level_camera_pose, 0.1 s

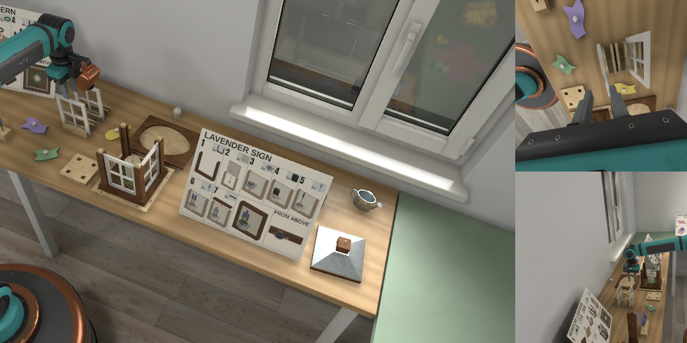R -466 987 1097, 1 100 0, 34 0 94, 30. Base. Camera 1953, 12 76 64, 99 -15 0
R383747524501600500534500594030 B500500500

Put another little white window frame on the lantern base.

R380748529500600500534500594030
